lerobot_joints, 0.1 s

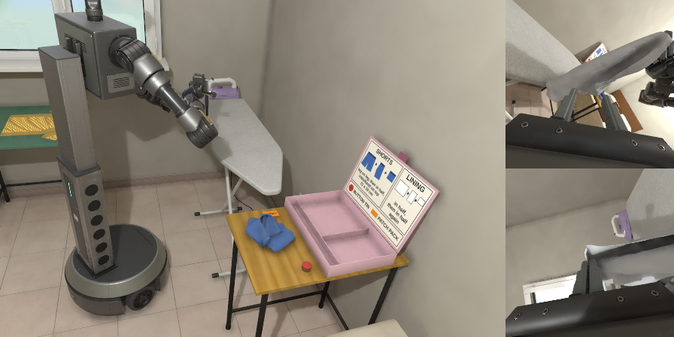R joints 22 48 -55 132 16 -27 -51, 509 -133 421, 80 60 0, 0 -1 -100, 2. L joints 40 34 -88 87 8 23 -92, 492 20 207, 27 -96 -9, -70 -26 67, 45. Torso joints 942. Base. Camera -648 -1543 1049, 64 56 -53, 70 -71 9
{"right_j1.pos": 21.9, "right_j2.pos": 47.7, "right_j3.pos": -54.9, "right_j4.pos": 132.2, "right_j5.pos": 15.8, "right_j6.pos": -26.8, "right_j7.pos": -51.4, "right_grip.pos": 2, "left_j1.pos": 40.3, "left_j2.pos": 34.0, "left_j3.pos": -88.5, "left_j4.pos": 86.7, "left_j5.pos": 7.7, "left_j6.pos": 23.0, "left_j7.pos": -92.4, "left_grip.pos": 41, "t1.pos": 941.8, "forward.pos": 0.0, "left.pos": 0.0, "turn_left.pos": 0.0}

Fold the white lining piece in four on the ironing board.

{"right_j1.pos": 21.8, "right_j2.pos": 47.6, "right_j3.pos": -54.9, "right_j4.pos": 132.2, "right_j5.pos": 15.9, "right_j6.pos": -26.6, "right_j7.pos": -51.5, "right_grip.pos": 0, "left_j1.pos": 39.7, "left_j2.pos": 33.7, "left_j3.pos": -87.0, "left_j4.pos": 85.8, "left_j5.pos": 6.4, "left_j6.pos": 24.5, "left_j7.pos": -84.4, "left_grip.pos": 41, "t1.pos": 942.1, "forward.pos": 0.0, "left.pos": 0.0, "turn_left.pos": 0.0}
